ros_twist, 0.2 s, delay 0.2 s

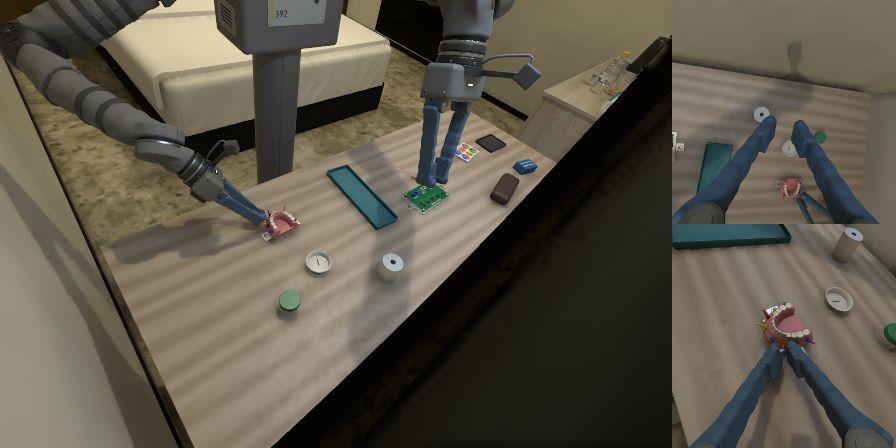R 444 -307 40, 46 56 -69, 89 -33 32, 6. L 712 -123 306, 35 -20 -91, -1 -98 21, 22. Camera 896 -529 609, -45 49 -75, 60 79 16

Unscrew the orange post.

right_twist: {linear: {x: 0.002, y: 0.001, z: -0.006}, angular: {x: 0.00, y: 0.00, z: 0.00}}
right_gripper: {position: 0.008}
left_twist: {linear: {x: 0.000, y: 0.000, z: 0.000}, angular: {x: 0.00, y: 0.00, z: 0.00}}
left_gripper: {position: 0.022}
